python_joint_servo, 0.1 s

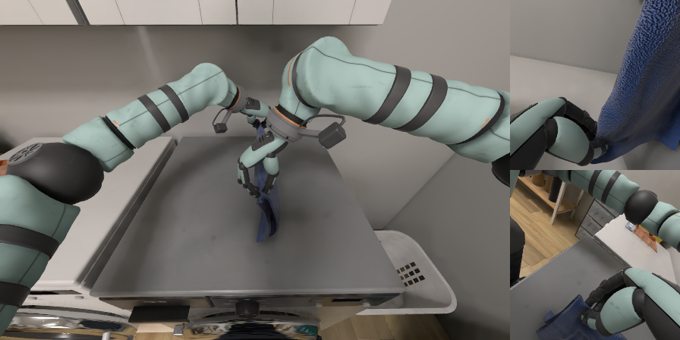R joints 113 53 -67 99 146 -88 12, 464 -14 225, -14 -15 -98, -1 99 -15, 4, tips 14 33 103, 18 49 105, 3 50 104. L joints 107 37 -61 61 110 -58 -33, 729 -16 226, 54 -7 -84, -9 99 -14, 2, tips 14 -34 103, 17 -49 105, 4 -49 105. Torso joints 121. Base. Head 0 24. Camera 246 -1 470, 75 0 -66, 0 -100 0
right.servo_j([1.979, 0.919, -1.163, 1.734, 2.553, -1.544, 0.203])
right.gripper.move(0.004)
right.move_thumb(0.014, 0.033, 0.103)
right.move_index(0.018, 0.049, 0.105)
right.move_middle(0.003, 0.050, 0.104)
left.servo_j([1.863, 0.647, -1.069, 1.067, 1.919, -1.010, -0.578])
left.gripper.move(0.002)
left.move_thumb(0.014, -0.034, 0.103)
left.move_index(0.017, -0.049, 0.105)
left.move_middle(0.004, -0.049, 0.105)
torso.move(0.121)
base.move(0.000, 0.000, 0.000)
head.move(0.000, 0.418)

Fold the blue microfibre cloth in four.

right.servo_j([1.998, 0.846, -1.203, 1.719, 2.486, -1.537, 0.237])
right.gripper.move(0.000)
right.move_thumb(0.015, 0.045, 0.099)
right.move_index(0.017, 0.040, 0.102)
right.move_middle(0.003, 0.047, 0.103)
left.servo_j([1.791, 0.685, -1.024, 1.091, 1.966, -0.995, -0.636])
left.gripper.move(0.000)
left.move_thumb(0.015, -0.046, 0.098)
left.move_index(0.017, -0.040, 0.101)
left.move_middle(0.003, -0.046, 0.103)
